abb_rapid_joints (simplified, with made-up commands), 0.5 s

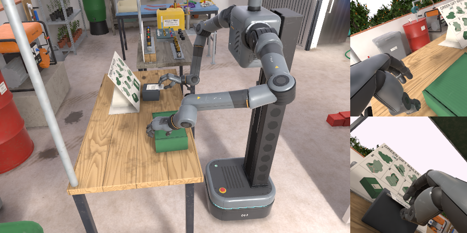R joints 38 61 -107 88 -60 -81 154, 520 -269 881, 80 -5 -59, 59 -4 80, 16, tips 17 31 124, 25 64 124, 6 63 125, -14 63 121. L joints -4 74 -16 106 97 -29 -10, 530 351 960, 9 -39 -92, -94 26 -20, 47, tips 17 -15 124, 26 -78 125, 6 -79 125, -15 -78 121. Torso joints 772. Base. Camera 495 1281 1655, -3 -83 -55, -100 6 -3
T_ROB_R: MoveAbsJ [38.3,60.9,-106.8,87.9,-60.4,-80.5,154.1], v10, fine, tool0;
T_ROB_R: g_MoveTo 16.3;
T_ROB_R: Set_thumb [16.8,30.9,123.7];
T_ROB_R: Set_index [25.1,64.2,124.5];
T_ROB_R: Set_middle [5.6,63.3,124.5];
T_ROB_R: Set_ring [-14.0,62.7,121.4];
T_ROB_L: MoveAbsJ [-3.6,73.9,-15.5,106.4,96.7,-28.7,-9.9], v10, fine, tool0;
T_ROB_L: g_MoveTo 46.9;
T_ROB_L: Set_thumb [16.9,-14.9,123.8];
T_ROB_L: Set_index [26.4,-78.0,125.0];
T_ROB_L: Set_middle [5.6,-78.6,124.9];
T_ROB_L: Set_ring [-15.4,-78.4,121.4];
Set_torso [772.3];
Set_base [0.0,0.0,0.0];

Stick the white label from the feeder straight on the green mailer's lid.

T_ROB_R: MoveAbsJ [38.5,62.1,-106.6,89.7,-60.5,-80.6,153.4], v20, fine, tool0;
T_ROB_R: g_MoveTo 9.2;
T_ROB_R: Set_thumb [16.8,34.2,123.2];
T_ROB_R: Set_index [25.0,61.2,124.5];
T_ROB_R: Set_middle [5.6,60.6,124.5];
T_ROB_R: Set_ring [-13.5,61.9,121.3];
T_ROB_L: g_MoveTo 46.7;
T_ROB_L: Set_thumb [17.0,-14.4,123.9];
T_ROB_L: Set_index [26.4,-78.2,124.5];
T_ROB_L: Set_middle [5.6,-78.4,124.0];
T_ROB_L: Set_ring [-15.9,-78.5,121.4];
